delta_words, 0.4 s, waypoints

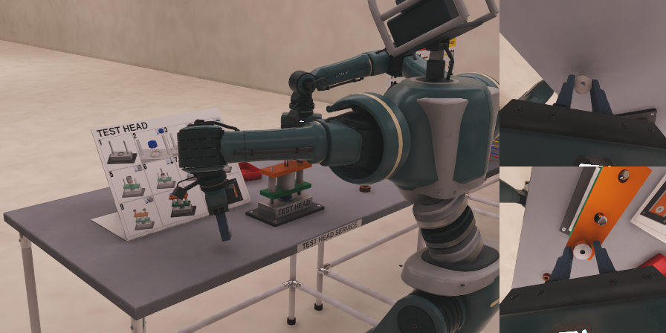R 145 472 1621, 0 100 0, -99 0 13, 37. L -58 583 1336, 21 98 2, -9 0 100, 28. Base. Camera 628, 0 30 95, 100 0 0

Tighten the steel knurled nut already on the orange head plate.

R right 0 ccw 55 L right 5 up 2 away 1 tipnear 2 tipleft 20 close 28 B500500500
